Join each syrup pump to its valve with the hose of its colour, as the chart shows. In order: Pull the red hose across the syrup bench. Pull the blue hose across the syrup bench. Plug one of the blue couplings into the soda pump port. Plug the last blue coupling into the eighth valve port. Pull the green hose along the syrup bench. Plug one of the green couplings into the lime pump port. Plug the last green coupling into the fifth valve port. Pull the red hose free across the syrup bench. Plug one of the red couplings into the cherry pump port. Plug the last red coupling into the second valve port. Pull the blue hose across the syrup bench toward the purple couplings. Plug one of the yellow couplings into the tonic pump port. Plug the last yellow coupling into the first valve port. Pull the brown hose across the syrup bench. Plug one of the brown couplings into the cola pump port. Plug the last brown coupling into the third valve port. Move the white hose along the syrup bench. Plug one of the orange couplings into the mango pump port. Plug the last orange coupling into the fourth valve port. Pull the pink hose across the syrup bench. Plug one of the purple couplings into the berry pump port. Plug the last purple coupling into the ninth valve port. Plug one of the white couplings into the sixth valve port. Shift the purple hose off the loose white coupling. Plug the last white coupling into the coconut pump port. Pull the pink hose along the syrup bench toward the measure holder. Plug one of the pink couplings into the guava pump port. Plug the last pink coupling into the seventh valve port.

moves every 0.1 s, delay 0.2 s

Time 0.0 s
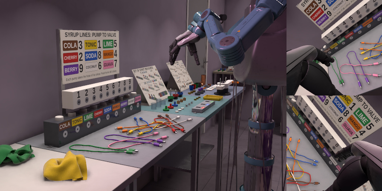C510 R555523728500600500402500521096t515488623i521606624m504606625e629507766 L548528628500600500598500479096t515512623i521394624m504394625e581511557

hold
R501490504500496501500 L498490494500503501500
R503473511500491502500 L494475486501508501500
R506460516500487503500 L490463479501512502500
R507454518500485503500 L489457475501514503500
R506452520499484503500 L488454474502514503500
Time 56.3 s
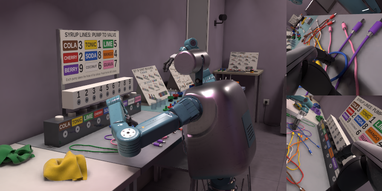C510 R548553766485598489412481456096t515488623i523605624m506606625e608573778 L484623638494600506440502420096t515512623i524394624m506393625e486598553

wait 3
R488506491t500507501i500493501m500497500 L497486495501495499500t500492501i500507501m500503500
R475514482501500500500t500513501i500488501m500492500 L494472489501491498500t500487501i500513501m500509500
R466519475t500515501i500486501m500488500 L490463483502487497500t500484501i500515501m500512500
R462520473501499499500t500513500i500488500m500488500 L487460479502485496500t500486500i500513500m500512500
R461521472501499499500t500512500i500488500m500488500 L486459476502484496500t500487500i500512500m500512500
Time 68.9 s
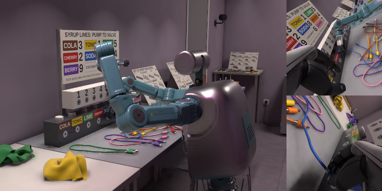C510 R456612709472596505455492411009t516537623i523561625m507560624e541590748 L463555601500598519514519403025t515473625i524433625m506433626e489574545

R499501503500499500500
R498501504
R496502504
R495502505
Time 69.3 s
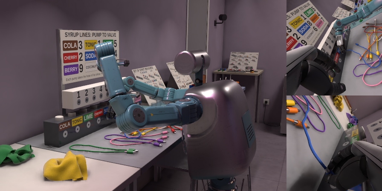C510 R456612709472596505456491411009t516537623i523561625m507560624e541590748 L463555601500598519515519403025t515473625i524433625m506433626e489574545

R495502506
R495502506
hold
hold
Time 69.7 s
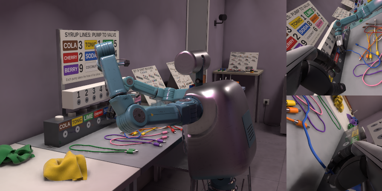C510 R455612709472596504457491410009t518537623i523562625m508560624e541590748 L463555601500598519514519403025t515473625i524433625m506433626e489574545

R495502507
R495502508
R494502509
R493502510
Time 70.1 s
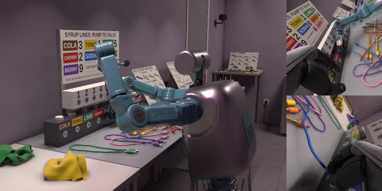C510 R455612710472596504457491410009t518537623i523562625m508561624e541590747 L463555601500598519514519403025t515473625i524433625m506433626e489574545

R494502509501501501500t498521491m498487494
Rt499522491m498488495
hold
hold
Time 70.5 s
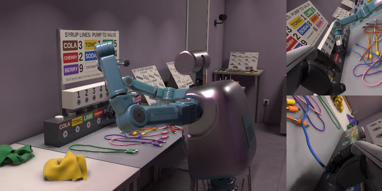C510 R454611710472596504457491410008t519539623i523563625m507561625e540590747 L463555601500598519514519403025t515473625i524433625m506433626e489574545

R495503508
R494503509
R493503510500503500500
R493504511
R494504510501502500500
